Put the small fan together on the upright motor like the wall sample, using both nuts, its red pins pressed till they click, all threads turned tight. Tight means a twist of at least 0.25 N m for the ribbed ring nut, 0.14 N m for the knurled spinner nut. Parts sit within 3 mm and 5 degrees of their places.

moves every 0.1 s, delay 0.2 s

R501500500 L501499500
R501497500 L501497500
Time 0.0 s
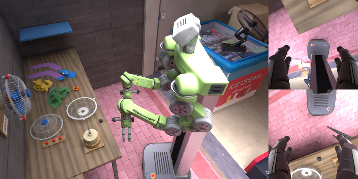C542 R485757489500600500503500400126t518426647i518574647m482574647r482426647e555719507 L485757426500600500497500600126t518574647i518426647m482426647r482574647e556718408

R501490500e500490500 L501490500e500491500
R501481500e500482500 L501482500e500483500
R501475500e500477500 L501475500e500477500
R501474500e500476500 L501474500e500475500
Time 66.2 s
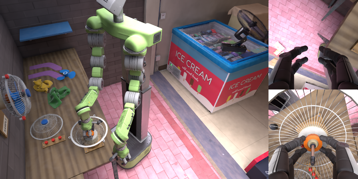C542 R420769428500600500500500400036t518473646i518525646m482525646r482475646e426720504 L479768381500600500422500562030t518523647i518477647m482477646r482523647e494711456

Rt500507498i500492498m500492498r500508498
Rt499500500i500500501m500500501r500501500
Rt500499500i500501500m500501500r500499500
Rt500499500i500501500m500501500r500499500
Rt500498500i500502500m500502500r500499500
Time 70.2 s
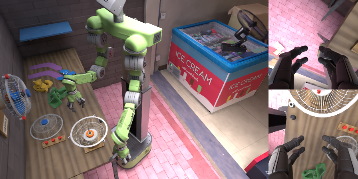C542 R388750476501600498421499438049t518467647i518533646m482533646r482467647e424717541 L479768381500600501422499562030t518523647i518477647m482477646r482523647e494711456

R465508553501530501500
R465508553501530501500
R465507554501531501500
R466507555501531500500
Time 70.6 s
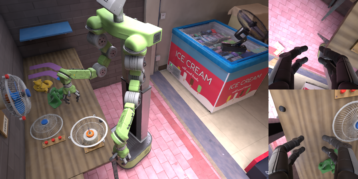C542 R373753498500600499403500476049t518467647i518533646m482533646r482467647e426720547 L479767381500600500422500562030t518523647i518477647m482477646r482523647e494711456

R468507556501530500500
R469508557501529501500
R471508557501528501500
R472508557501528501500
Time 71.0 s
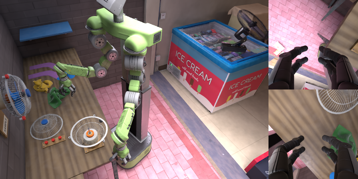C542 R357757523500600499403501525049t518467647i518533646m482533646r482467647e424722548 L479768381500600500422500562030t518523647i518477647m482477646r482523647e494711456

R473508558501527500500
R473508559501526500500
R475508559502524500500
R476508559502523501500
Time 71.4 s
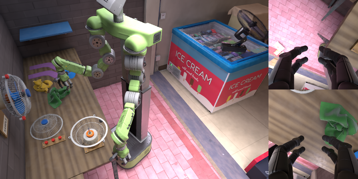C542 R347759543500600498417501556049t518467647i518533646m482533646r482467647e417725550 L479767381500600500422500562030t518523647i518477647m482477646r482523647e494711456

R477508559501523501500
R477508560501522501500
R478508560501520500500
R479507560501519501500
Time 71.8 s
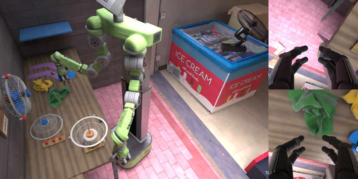C542 R336763567500600499440501580049t518467647i518533646m482533646r482467647e406727555 L479767381500600500422500562030t518523647i518477647m482477646r482523647e494711456

R481506556501517501500
R482506551501515501500
R486505542501512501500
R491503530501508501500
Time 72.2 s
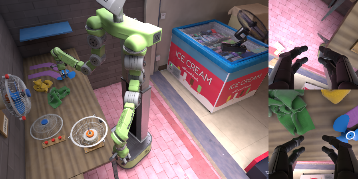C542 R326766593500600499465501594049t518467647i518533646m482533646r482467647e394724565 L479767381500600500422500562030t518523647i518477647m482477646r482523647e494711456

R494501520501505501500
R495501517501504501500e492500509
R495501516501503501500 Le500499500
R497501512500502500500
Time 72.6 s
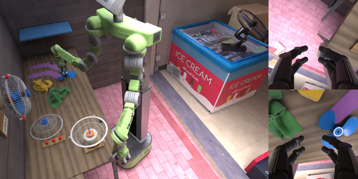C542 R322768603500600500474500597049t518467647i518533646m482533646r482467647e390722570 L479767381500600500422500562030t518523647i518477647m482477646r482523647e494712456

R499498507
R501499502500501500500
hold
hold
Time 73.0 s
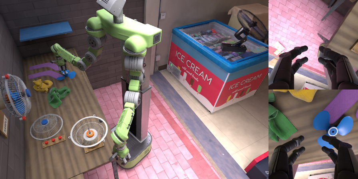C542 R321768607500600500476500597049t518467647i518533646m482533646r482467647e388722572 L479767381500600500422500562030t518523647i518477647m482477646r482523647e494711456

hold
hold
hold
R502499500
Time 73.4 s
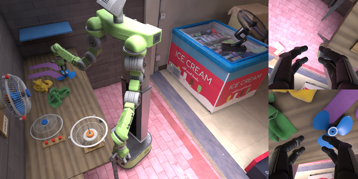C542 R321768606500600500476500597049t518467647i518533646m482533646r482467647e388722572 L479767381500600500422500562030t518523647i518477647m482477646r482523647e494711456

R502499499
R502499499
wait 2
R499500505500490500500
R497501510500478500500
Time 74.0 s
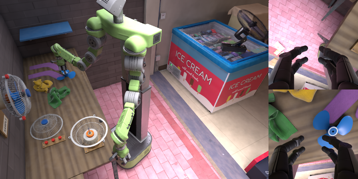C542 R321768606500600500476500597049t518467647i518533646m482533646r482467647e388722572 L479767381500600500422500562030t518523647i518477647m482477646r482523647e494711456

R495501515500466500500
R494501518500458500500
R494502520500453500500
R494502520500452500500
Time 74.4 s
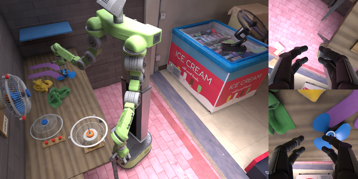C542 R319769612500600500436500577049t518467647i518533646m482533646r482467647e385719575 L479767381500600500422500562030t518523647i518477647m482477646r482523647e494711456

R493502520500452501500
R493501520500452501500
R494501520500453501500
R494502519500456500500
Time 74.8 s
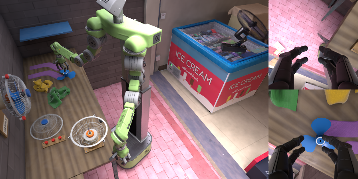C542 R315770620500600500402501518049t518467647i518533646m482533646r482467647e381714580 L479767381500600500422500562030t518523647i518477647m482477646r482523647e494711456

R496501515501465500500
R497500510501476501500
R499500504500487501500
hold
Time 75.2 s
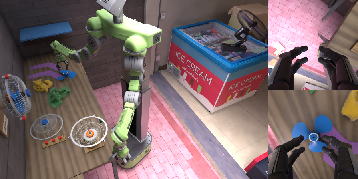C542 R313771626501600500405501469049t518467647i518533646m482533646r482467647e377709584 L479767381500600500422500562030t518523647i518477647m482477646r482523647e494711456

hold
R502499500
R502501500
R502511500
